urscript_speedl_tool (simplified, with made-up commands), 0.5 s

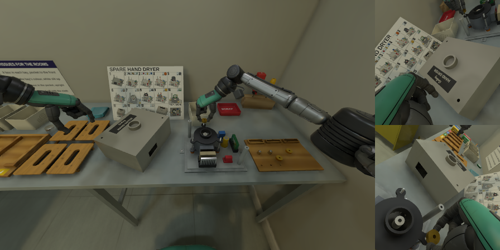R 77 359 447, -1 100 -1, -100 -1 -2, 11, tips 15 28 124, 15 61 125, 6 45 63, -10 43 56, -22 41 51. L -375 288 328, 1 100 0, -67 0 -74, 39, tips 15 -9 124, 15 -84 126, 7 -43 74, -10 -40 66, -22 -39 60. Base. Camera 481, 0 66 75, 100 0 0

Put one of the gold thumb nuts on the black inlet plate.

right: speedl(in_tool([0.000, 0.000, 0.022, 0.00, 0.00, 0.00]), a=5)
right: rq_move(255)
right: set_thumb([0.000, 0.000, 0.000])
right: set_index([0.000, 0.000, 0.000])
right: set_middle([0.000, 0.000, 0.000])
right: set_ring([0.000, 0.000, 0.000])
right: set_little([0.000, 0.000, 0.000])
left: speedl(in_tool([0.000, 0.000, 0.000, 0.00, 0.00, 0.00]), a=5)
left: rq_move(150)
left: set_thumb([0.000, 0.000, 0.000])
left: set_index([0.000, 0.000, 0.000])
left: set_middle([0.000, 0.000, 0.000])
left: set_ring([0.000, 0.000, 0.000])
left: set_little([0.000, 0.000, 0.000])
set_base([0.000, 0.000, 0.000])
